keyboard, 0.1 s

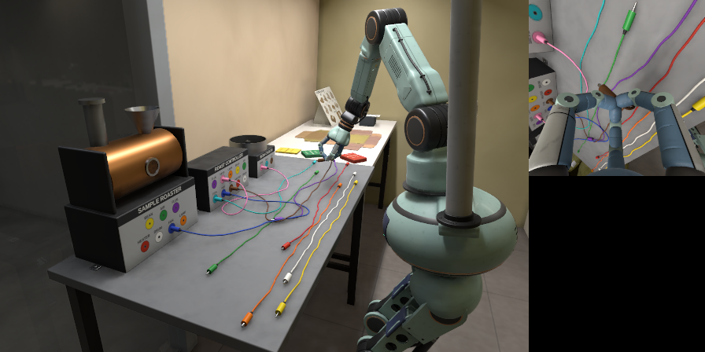R 252 432 1395, -45 89 2, 75 40 -53, 1, tips 0 -9 131, 8 2 133, -8 2 133. Base. Camera 534, 0 34 94, 100 1 0

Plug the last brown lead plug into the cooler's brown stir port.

> a14 f5 w24 i2 j1 x1
